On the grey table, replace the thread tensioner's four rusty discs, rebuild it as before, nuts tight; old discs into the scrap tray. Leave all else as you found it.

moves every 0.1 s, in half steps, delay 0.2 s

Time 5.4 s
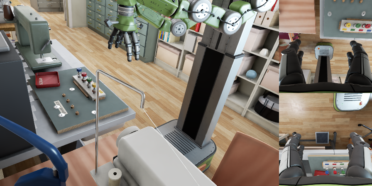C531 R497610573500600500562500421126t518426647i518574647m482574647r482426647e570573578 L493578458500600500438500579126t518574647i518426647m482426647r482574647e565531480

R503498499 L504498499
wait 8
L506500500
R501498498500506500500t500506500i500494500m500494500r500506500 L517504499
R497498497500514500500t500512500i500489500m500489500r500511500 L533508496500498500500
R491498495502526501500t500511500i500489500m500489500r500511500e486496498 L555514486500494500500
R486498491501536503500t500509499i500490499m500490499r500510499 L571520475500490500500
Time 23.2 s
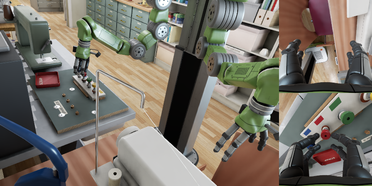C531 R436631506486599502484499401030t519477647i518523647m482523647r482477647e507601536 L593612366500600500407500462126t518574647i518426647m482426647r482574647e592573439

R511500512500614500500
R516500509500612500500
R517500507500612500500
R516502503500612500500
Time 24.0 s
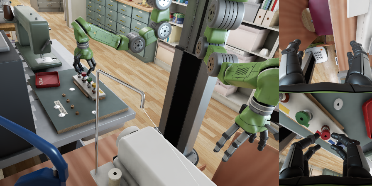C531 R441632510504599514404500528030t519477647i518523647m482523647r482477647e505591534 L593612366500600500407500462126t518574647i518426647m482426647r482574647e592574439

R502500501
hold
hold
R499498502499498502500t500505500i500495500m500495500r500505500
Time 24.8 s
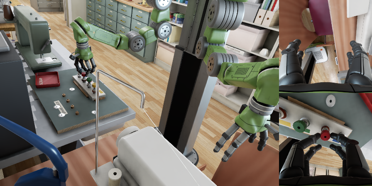C531 R442632509506599512412500547024t519480647i518520647m482519647r482481647e505590534 L593612366500600500407500462126t518574647i518426647m482426647r482574647e592574439

R491498503500422500500t500525488i500466482m500468483r500532483
R489498503500406500500t500522489i500470484m500482490r500518490
R487498500500392500500t500520492i500473488m500487494r500513494
R487498496500386500500t500517494i500476490m500490496r500510496
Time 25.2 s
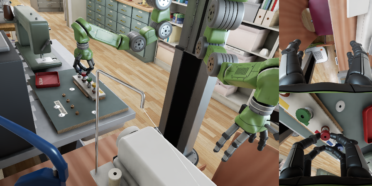C531 R440632510500599514400500500019t519482646i518517646m482505641r482495641e506590535 L593612366500600500407500462126t518574647i518426647m482426647r482574647e592574439

R487498494498386499500t499515494i500478491m500492497r500508497
R490498491498386499500t499513495i500481493m500495498r500505498
R493498489499386502500t500510497i500486495m500499500r500501500
R495498488499386502500t500508497i500490496m500502501r500498501
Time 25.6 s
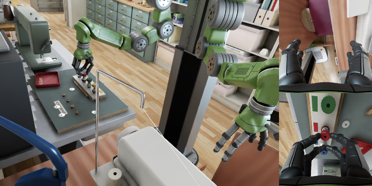C531 R437632508490599509435500424020t518482646i518518646m482506642r482494642e509590536 L593612366500600500407500462126t518574647i518426647m482426647r482574647e592574439

R500498487500386500500t500506498i500492498m500504502r500496502
R502498486500386500500t500505498i500494498m500505502r500495502
R506498487500386500500t500504499i500495499m500506502r500494502
R509498490500386500500t500503499i500496499m500505502r500495502
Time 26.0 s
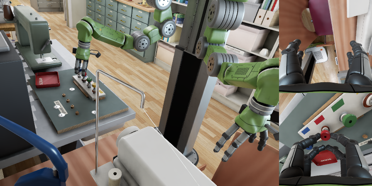C531 R436632505486599498516500401021t518482647i518519646m482509643r482491643e512590538 L593612366500600500407500462126t518574647i518426647m482426647r482574647e592574439

R511498491500386500500t500504499i500495499m500503501r500497501
R513500494500386500500i500494498m500501500r500499500
R516500497500386500500
R516498501499386502500e490490499
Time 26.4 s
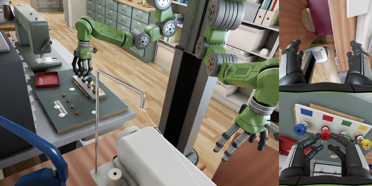C531 R438632502493599488586500448022t519481647i518519647m482514645r482486645e512587539 L593612366500600500407500462126t518574647i518426647m482426647r482574647e592574439

R516498503499386502500t500506498i500492497m500498499r500502499e487496496
R515498507500386500500t500507498i500491497m500496499r500504499e483490494 Le500502500
R514500509500384500500i500490497
R513498513500384500500m500497499r500503499e485486493
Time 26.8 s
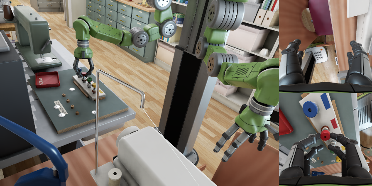C531 R441632501504599487595500532022t519481647i518519646m482513645r482487645e510584538 L593612366500600500407500462126t518574647i518426647m482426647r482574647e592574439

R510498514500386500500t500506498i500492498m500501500r500499500e486494491
R508500515500386500500t500505498i500494498m500503501r500497501
R503498518500384500500t500504498i500495498m500504501r500496501e492488493
R501498517500384500500t500503499i500496499e494498494
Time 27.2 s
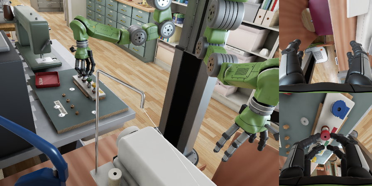C531 R444632504513599495537500593021t519481647i518519647m482511644r482489644e507582537 L593612366500600500407500462126t518574647i518426647m482426647r482574647e592574439

R497500516499388502500t500504499m500502501r500498501e500496494
R496498513500406500500t500508498i500492497m500497499r500503499
R496498511500428500500t500511496i500486495m500491497r500509497
R498500508500460500500m500492497r500508497
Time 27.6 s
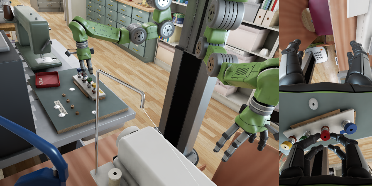C531 R444632507512599506455500590022t519481647i518519647m482514645r482486645e506579536 L593612366500600500407500462126t518574647i518426647m482426647r482574647e592574439

Rt500508497i500490496m500498499r500502499
Rt500506498i500492497m500504501r500496501
Rt500505498i500494498m500505502r500495502
Rt500503499i500496499
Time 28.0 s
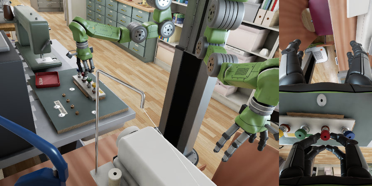C531 R443632508511599509435500576021t519482647i518518646m482508643r482492643e506577535 L593612366500600500407500462126t518574647i518426647m482426647r482574647e592574439

R502498501500504500500t500501500i500499500m500499500r500501500
R502498501500508500500t500501500i500501500m500497499r500503499
R502498501500520500500t500499500i500501500m500498499r500502499
R504498499500536500500t500498500i500501500m500500499r500500499
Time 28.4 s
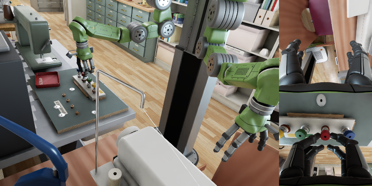C531 R443632508511599509436500577023t519481647i518519647m482511644r482489644e506577535 L593612366500600500407500462126t518574647i518426647m482426647r482574647e592574439

R506496496499558502500t500498500i500502500m500502500r500498500
R504496493499576502500t500497500i500503500m500504500r500496500
R503494490498592499500t500498499m500507501r500493501
R502494488498602499500i500501500m500509502r500491502
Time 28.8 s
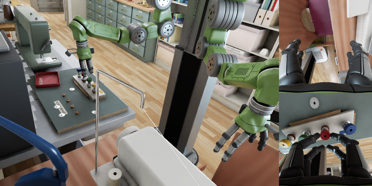C531 R444631507512599505466500594027t519478647i518521647m482511643r482489643e506579536 L593612366500600500407500462126t518574647i518426647m482426647r482574647e592574439

R498496487500606500500m500508503r500492503e501522504
R495500488501608498500m500506502r500494502e503514505
R495500490498608499500
R492498491500608500500
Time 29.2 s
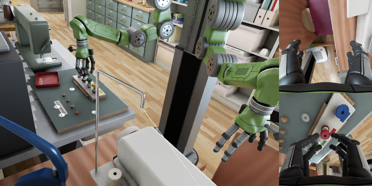C531 R444630504512599494541500591030t519477646i518523647m482520646r482480646e506584536 L593612366500600500407500462126t518574647i518426647m482426647r482574647e592574439

R489498494500608500500r500498501
R487500496500608500500m500501501
R485500500498608499500m500501500r500499500
R487500502498606499500m500501500e508522501
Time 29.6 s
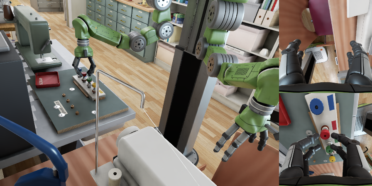C531 R441630502504599487595500532030t519477646i518523647m482522646r482478647e507591537 L593612366500600500407500462126t518574647i518426647m482426647r482574647e592574438

R488498505500606500500
R489498507500608500500
R488500511500608500500
R492500512500608500500
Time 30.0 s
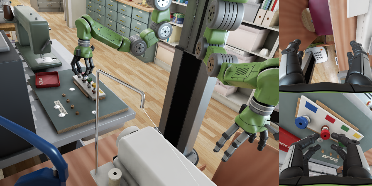C531 R438630502493599487588500453030t519477646i518523647m482523646r482477646e508596538 L593612366500600500407500462126t518574647i518426647m482426647r482574647e592574438

R494500513498608499500
R495498515498608499500
R499500516501608498500
R503500516501606498500
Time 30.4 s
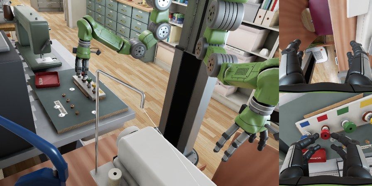C531 R436630505486599497516500401030t519477646i518523647m482523646r482477646e508601536 L593612366500600500407500462126t518574647i518426647m482426647r482574647e592574438

R506500514500606500500
R506498513500608500500
R508500513500608500500
R511498510500606500500
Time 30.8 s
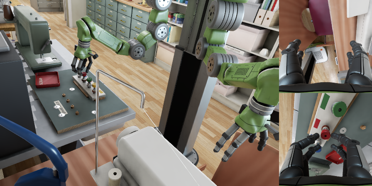C531 R437631508488599507447500415030t519477646i518523647m482523646r482477646e507601535 L593612366500600500407500462126t518574647i518426647m482426647r482574647e592574439

R516500509500606500500
R515500505499606502500
R516502503497608501500
R515504500498604499500
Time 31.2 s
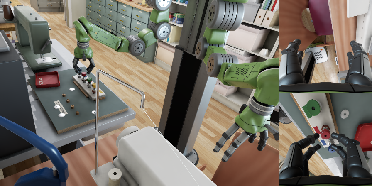C531 R439631510497599514402500480030t519477646i518523647m482523646r482477646e506595534 L593612366500600500407500462126t518574647i518426647m482426647r482574647e592574439

R511504499500590500500
R507502498500570500500
R504502499500538500500
R504500501500512500500
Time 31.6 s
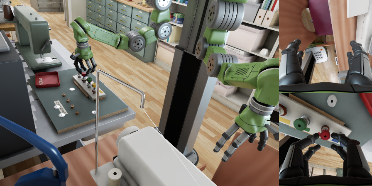C531 R442632509508599512416500555030t519477646i518523647m482523646r482477646e505589534 L593612366500600500407500462126t518574647i518426647m482426647r482574647e592574439

hold
hold
R499500502500496500500t500502500i500497500m500497500r500502500
R499500502500492500500t500504500i500495500m500495500r500505500
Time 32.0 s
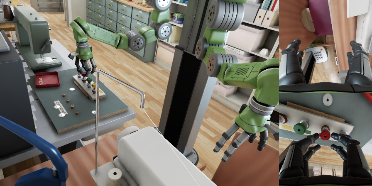C531 R443632509508599511419500559030t519477646i518523647m482523646r482477646e505589534 L593612366500600500407500462126t518574647i518426647m482426647r482574647e592574439

R497498503500480500500
R496498505500464500500t500504500m500497500
R494500504498442499500t500509497i500484494m500486495r500514495
R492500504499422502500t499522489i500467482m500469483r500531483
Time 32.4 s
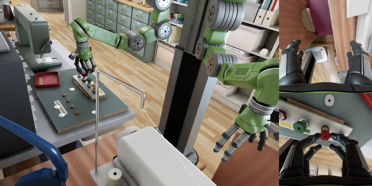C531 R442632509507599512413500550024t519480646i518519647m482519646r482481646e505589534 L593612366500600500407500462126t518574647i518426647m482426647r482574647e592574439

R489498503499406502500t499528485i500458474m500463476r500537476e513494504 Le500502500
R487498502500398500500t500522489i500465480m500479488r500521488
R488498498500394500500t500522490i500467483m500482491r500518491
R489496496500392500500t500520492i500469485m500484493r500515493
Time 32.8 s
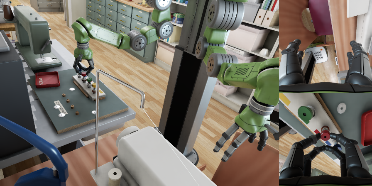C531 R440632510499599514401500490019t518483645i518517646m482505640r482495640e507589535 L593611366500600500407500462126t518574647i518426647m482426647r482574647e592574438

R490498493500392500500t500518493i500471487m500486494r500514494
R492498491499392502500t500516494i500474489m500489495r500511495
R495498490500392500500t500513495i500479491m500493497r500507497
R497498489500392500500t500510497i500483494m500497499r500503499
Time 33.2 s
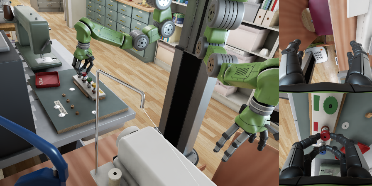C531 R437632508489599508440500420019t518482646i518517646m482505642r482494642e510588536 L593612366500600500407500462126t518574647i518426647m482426647r482574647e592574438

R499498489500392500500t500507498i500487496m500501501r500499501
R504498489500392500500t500505498i500490497m500503501r500497501
R506500489500392500500t500504499i500492498m500505502r500495502
R507500490500392500500t500503499i499493498m500505502r500495502
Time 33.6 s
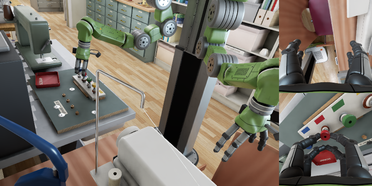C531 R436632505486599498518500402021t519482646i518518647m482507643r482493643e512587538 L593612366500600500407500462126t518574647i518426647m482426647r482574647e592574438

R511500493500392500500i499495499m500505502r500495502e495498503
R513500494500392500500t500502499m500504501r500496501
R514500496500392500500e490494499
R515500500500392500500t500504499i499494498m500501500r500499500e488496498
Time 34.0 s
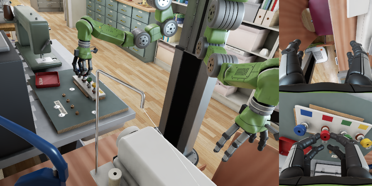C531 R438632502492599488584500446022t519481646i518518647m482512645r482487645e512586539 L593612366500600500407500462126t518574647i518426647m482426647r482574647e592574438

R514498502500392500500t500507498i499490496m500495498r500505498e487494496
R513498504500390500500t500511497i499484494m500489496r500511496e485492495
R515500507500390500500t500512496i499482493m500488495r500512495
R511500510500392500500t500510497i499484494m500494498r500506498e487488494
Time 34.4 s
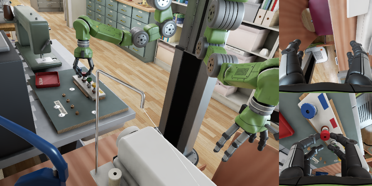C531 R441632501503599487597500524021t519481646i518518647m482511644r482488644e510584538 L593612366500600500407500462126t518574647i518426647m482426647r482574647e592574438

R511498512500392500500t500507497i499488495m500501500r500499500e487490494
R508498513500390500500t500505498i499491497m500503501r500497501
R506500514500390500500t500504499i499493498m500505502r500495502e492488493
R503498516500392500500t500503499i499494498m500505502r500495502e494500494
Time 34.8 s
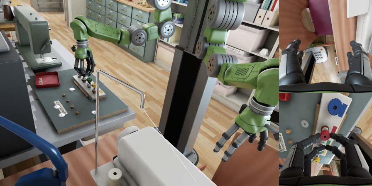C531 R444632503512599493548500588021t519481646i518518647m482507643r482493643e507582537 L593612366500600500407500462126t518574647i518426647m482426647r482574647e592574438

R501498515500392500500t500504499i499493498e496492494 Le500502500
R497500516500394500500i499493498e499490496 Le500502500
R496500513500408500500t500505499i499492498m500499500r500501500
R497500510500430500500t500506498i499491497m500498499r500502499
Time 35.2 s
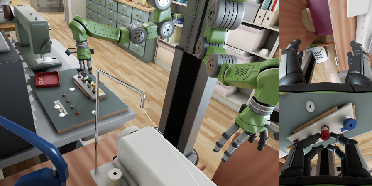C531 R444631507513599504469500595022t519481647i518518647m482512645r482488645e506579536 L593612366500600500407500462126t518574647i518426647m482426647r482574647e592574438

R498500506500460500500i499491497
Rt499505499i499492498m500500499r500500499
Rt499504499i499493498m500502501r500498501
Ri499493498m500502501r500498501
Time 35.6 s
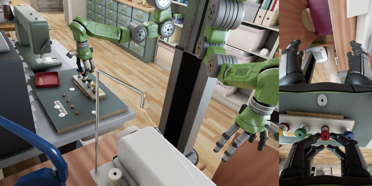C531 R443632508510599510432500573021t519481646i518518647m482510644r482489644e506577535 L593612366500600500407500462126t518574647i518426647m482426647r482574647e592575438

Rt500503499i499495499m500501501r500499501
R501500503500502500500t500501500i500498500m500499500r500501500
R504500501500508500500t500499500i500501500m500499499r500501499
R504498499498522499500t500499500i500501500m500500499r500500499
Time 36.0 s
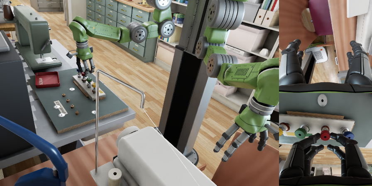C531 R443632508510599509432500573022t518481647i518519647m482512645r482488645e506577535 L593612366500600500407500462126t518574647i518426647m482426647r482574647e592574438

R504498499498536499500t500498500i500502500m500502500r500498500
R504496495500558500500t500497500i500502500m500503500r500497500
R504494493500576500500t500497500i500503499m500504500r500496500
R503494490500592500500m500506501r500495501
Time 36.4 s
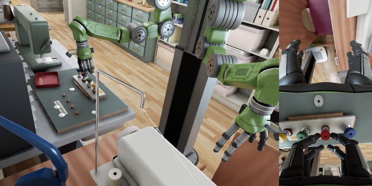C531 R444631508512599507449500586026t518479647i518521648m482512644r482487644e506578536 L593612366500600500407500462126t518574647i518426647m482426647r482574647e592574438

R502494488500602500500m500507502r500494502
R500496487500608500500m500506502r500494502e501520504
R495498488498608499500m500504501r500495501e504518506
R493500489498608499500m500503501e504522506 Le499490502
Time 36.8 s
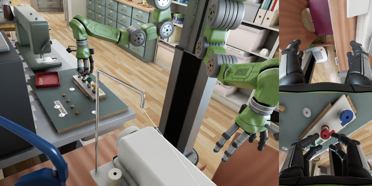C531 R444630504513599496529500596031t518477647i518523647m482520646r482481646e506583536 L593612366500600500407500462126t518574647i518426647m482426647r482574647e592575438

R492500491500608500500i500499500
R489498494500608500500
R489500496500608500500
R488500498498608499500
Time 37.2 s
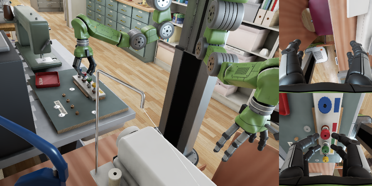C531 R442630502507599488585501553031t518477647i518523647m482522647r482478646e507588537 L593612366500600500407500462126t518574647i518426647m482426647r482574647e592573439

R487498502498608499500
R486500504501608498500
R487500506501608498500
R489498509500608500500
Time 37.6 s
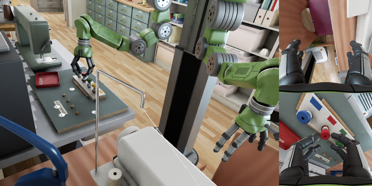C531 R439630502496599486597500474030t518477647i518523647m482522647r482478646e508596538 L593612366500600500407500462126t518574647i518426647m482426647r482574647e592573439

R492498512500608500500
R493500515500608500500
R495500515500610500500e499506496
R499500516500608500500e497496495
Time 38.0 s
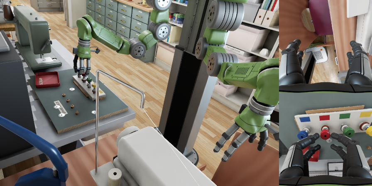C531 R436630504488599493547500412030t518477647i518523647m482522647r482478646e508600537 L593612366500600500407500462126t518574647i518426647m482426647r482574647e592573439

R503498516500608500500
R506500514498608499500
R506500514498608499500
R508500513500608500500
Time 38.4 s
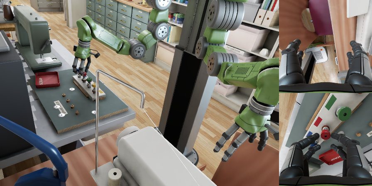C531 R436630507487599504467500406030t518477647i518523647m482522647r482478646e507601535 L593612366500600500407500462126t518574647i518426647m482426647r482574647e592573439

R511498510500606500500
R514498509500606500500
R515500507500608500500
R516502503500608500500
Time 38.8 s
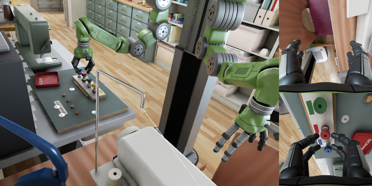C531 R438630509494599512409500460030t518477647i518523647m482522647r482478646e506597534 L593612366500600500407500462126t518574647i518426647m482426647r482574647e592573439

R515504500500604500500
R511504497498590499500
R509504499498570499500
R506502500500540500500
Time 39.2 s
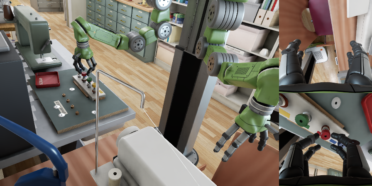C531 R442631510505599513407500537030t518477647i518523647m482522647r482478646e505590534 L593612366500600500407500462126t518574647i518426647m482426647r482574647e592573439

hold
hold
hold
R499500502499496502500t500506500i500495500m500495500r500504501
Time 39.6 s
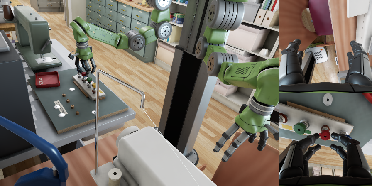C531 R443632509508599511419500559030t518477647i518523647m482522647r482478646e505589534 L593612366500600500407500462126t518574647i518426647m482426647r482574647e592573439

R497498501499492502500
R497498501500478500500t500505500i500495500m500495500r500504500
R497498503500464500500t500507498i500491497m500491497r500509497
R494500504500444500500t500519491i500473487m500475488r500525488
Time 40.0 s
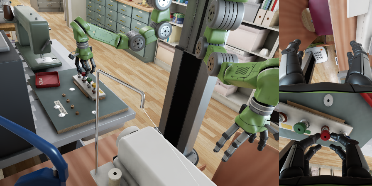C531 R442632509507599511416500555024t518480647i518520647m482518647r482481647e505589535 L593612366500600500407500462126t518574647i518426647m482426647r482574647e592573439

R492500506500424500500t500527485i500462478m500466479r500534480
R488498505500406500500t500522489i500469484m500479488r500521489
R487498502500396500500t500517492i500473487m500488494r500512494
R487498500499394502500t500516493i500475489m500490496r500510496
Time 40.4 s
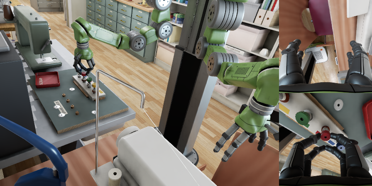C531 R440632510500599514400500499019t519483646i518518646m482505641r482494641e507589535 L593612366500600500407500462126t518574647i518426647m482426647r482574647e592573439

R487498496499392502500i500476489
R490498493500392500500t500515494i500477490m500491496r500509496
R490498491500392500500
R493498489500392500500i500478491m500492496r500508496
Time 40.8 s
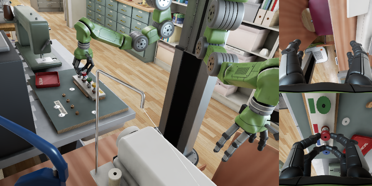C531 R437632509490599510425500434020t519483646i518518646m482505642r482494642e509590536 L593612366500600500407500462126t518574647i518426647m482426647r482574647e592573439

R497498489500392500500t499514494i500479491m500493496
R500498487500394500500i500480492m500494497r500507497
R502498488500392500500t500513494i500481492r500506497
R506498489500392500500
